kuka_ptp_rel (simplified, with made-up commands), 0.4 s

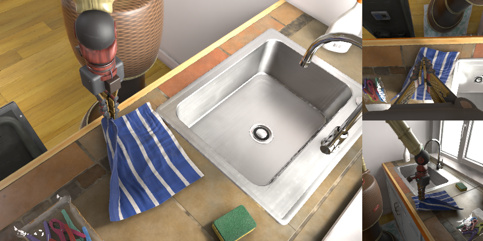R joints -9 9 37 97 0 36 -40, 538 83 278, 1 0 -100, -75 66 -1, 2. Torso joints 351. Camera 1060 248 1006, -58 4 -81, -6 99 9

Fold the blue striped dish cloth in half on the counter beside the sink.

PTP_REL {A1 -1.59, A2 -1.33, A3 0.57, A4 1.75, A5 0.07, A6 -0.97, A7 1.53}
GRIP(0.0)
